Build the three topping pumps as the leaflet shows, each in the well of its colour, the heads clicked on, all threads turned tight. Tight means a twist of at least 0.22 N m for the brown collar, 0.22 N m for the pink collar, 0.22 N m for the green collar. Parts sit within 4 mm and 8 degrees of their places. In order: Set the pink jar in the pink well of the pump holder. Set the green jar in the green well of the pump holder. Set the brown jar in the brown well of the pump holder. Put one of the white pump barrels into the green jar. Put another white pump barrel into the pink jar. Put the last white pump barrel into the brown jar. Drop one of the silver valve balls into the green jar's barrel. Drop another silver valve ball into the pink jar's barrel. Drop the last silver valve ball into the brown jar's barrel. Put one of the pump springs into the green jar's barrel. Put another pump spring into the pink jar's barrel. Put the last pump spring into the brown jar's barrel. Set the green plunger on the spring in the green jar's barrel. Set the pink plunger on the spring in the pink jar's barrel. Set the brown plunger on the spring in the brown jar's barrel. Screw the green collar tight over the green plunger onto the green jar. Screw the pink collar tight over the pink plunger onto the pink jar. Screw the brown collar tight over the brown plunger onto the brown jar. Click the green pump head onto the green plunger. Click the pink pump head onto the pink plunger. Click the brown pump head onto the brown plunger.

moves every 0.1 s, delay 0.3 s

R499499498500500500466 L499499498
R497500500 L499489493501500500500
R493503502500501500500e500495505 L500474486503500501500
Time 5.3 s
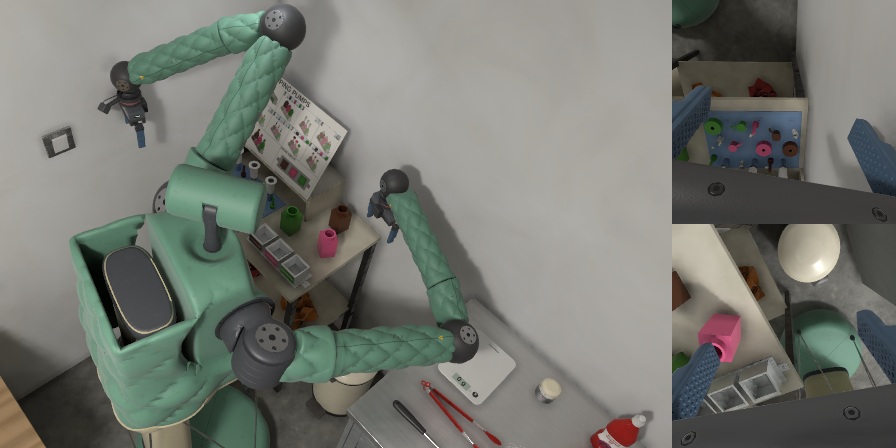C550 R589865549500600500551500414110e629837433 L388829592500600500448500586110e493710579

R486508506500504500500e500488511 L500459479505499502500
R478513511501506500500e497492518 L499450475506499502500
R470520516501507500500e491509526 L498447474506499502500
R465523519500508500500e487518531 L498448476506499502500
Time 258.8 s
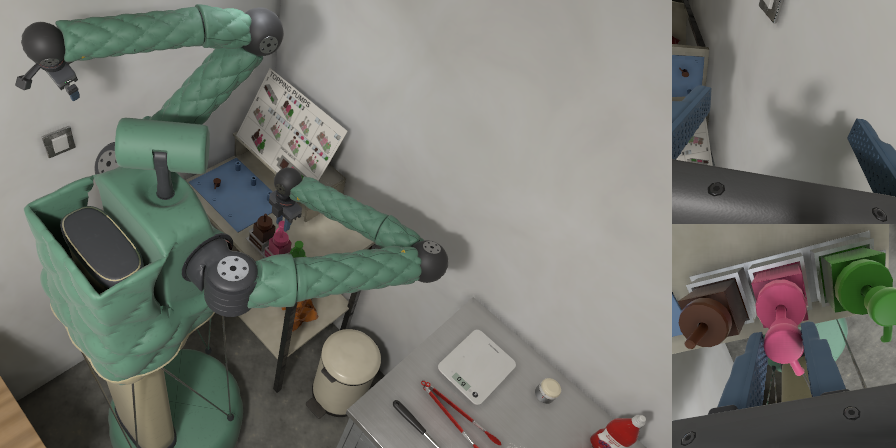C550 R510884559500600500569500427028e608815482 L361746548482583553432450554110e479712574

hold
R497499501
hold
R497499501
hold
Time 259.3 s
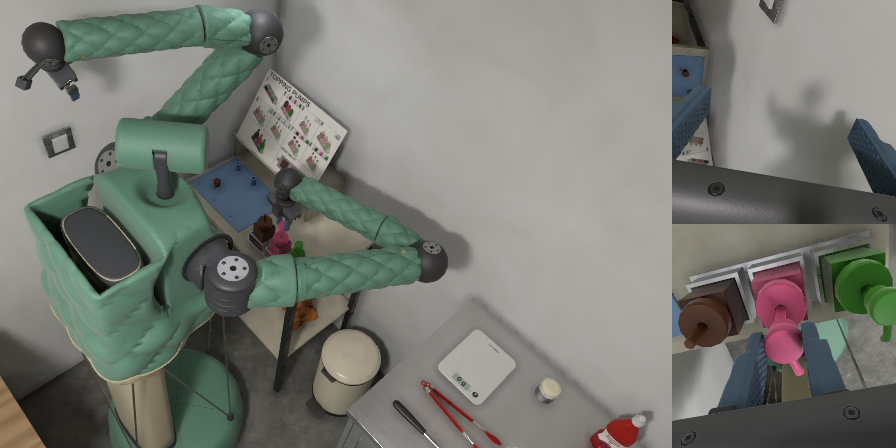C550 R510885558500600500568500427028e608815483 L361745547482583553432450554110e479712574

hold
hold
R499501500500504500500
R499502501500509500500
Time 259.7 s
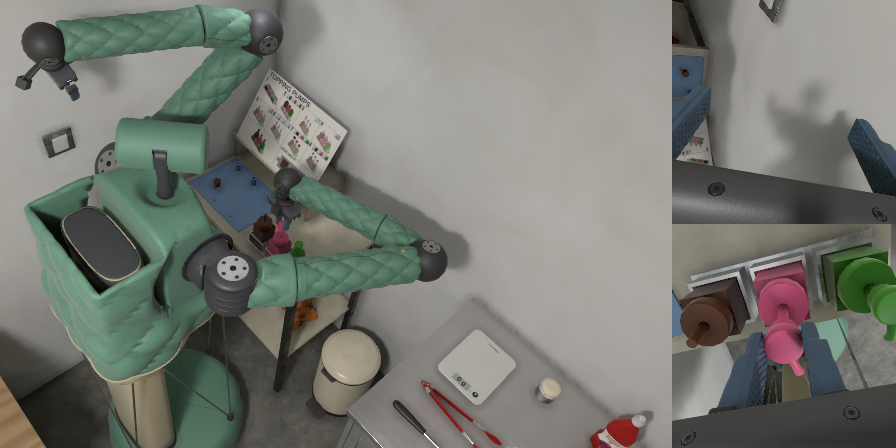C550 R510885559500600500568500427028e607815483 L361746548482583553432450554110e479712574

R499503501500513500500
R498504501500513500500e501505498
R498507500500508500500e500505499
R498509500
R499511500
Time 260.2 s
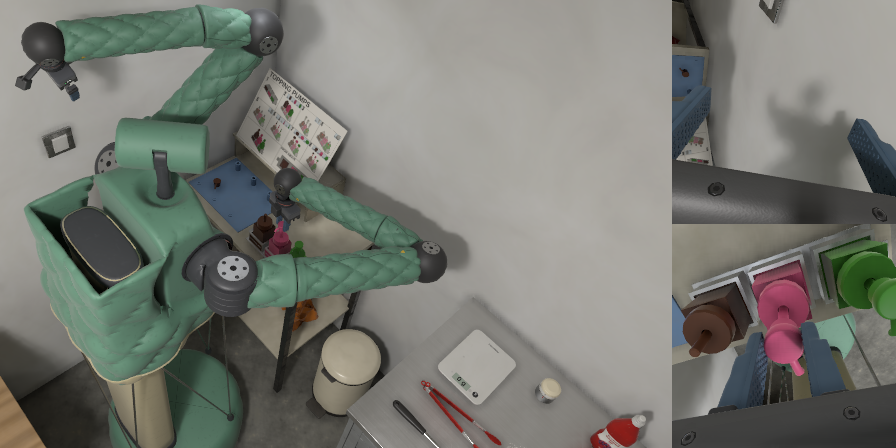C550 R510886559500600500558500419028e607817483 L361746548482583553432450554110e479712574

R499513500
R499514499
R499515499500500500500
R499512500
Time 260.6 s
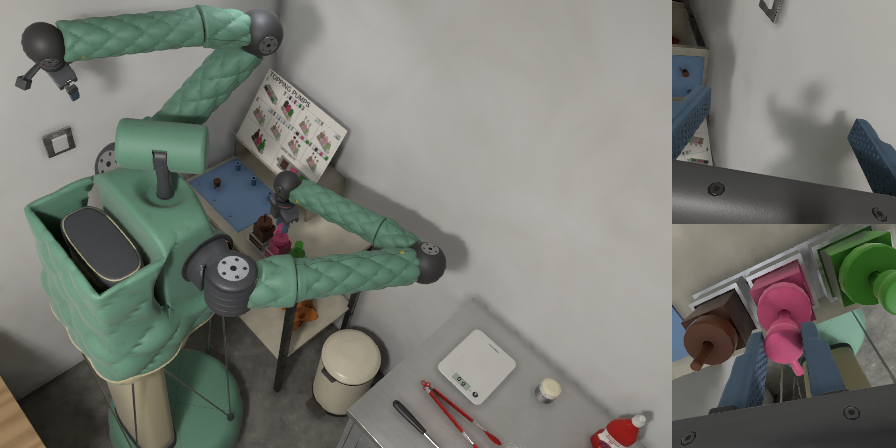C550 R510889559500600500554500416028e607819483 L361745547482583553432450554110e479712574

hold
hold
R499509500
R499506500
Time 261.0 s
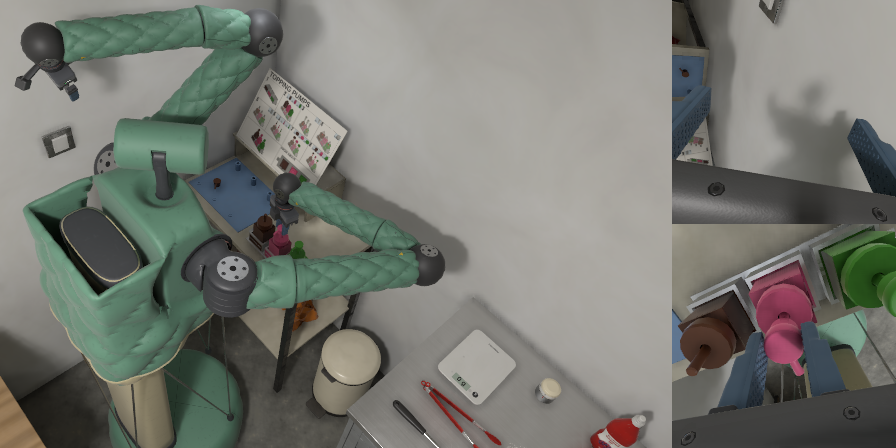C550 R510890559500600500554500416028e607820483 L361746547482583553432450554110e480713574

R499504500
R499502499500500500513
hold
hold
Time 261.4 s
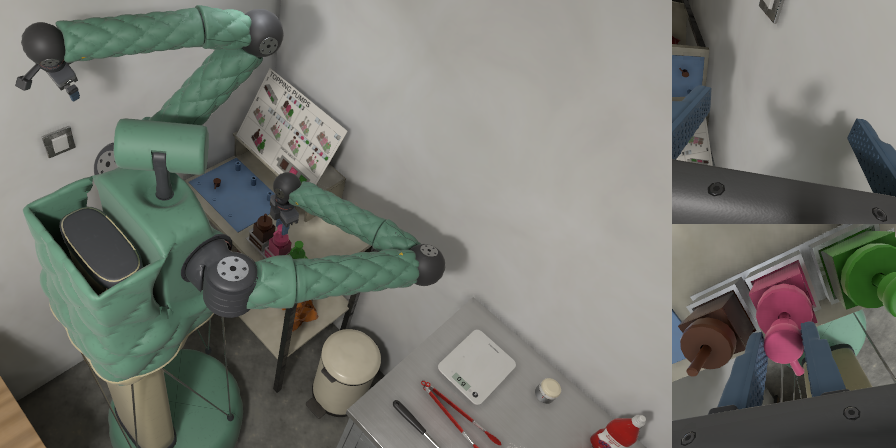C550 R510890559500600500554500416028e607820483 L361746548482583553432450554110e480713574

hold
R498497500
R498491500
R498484501
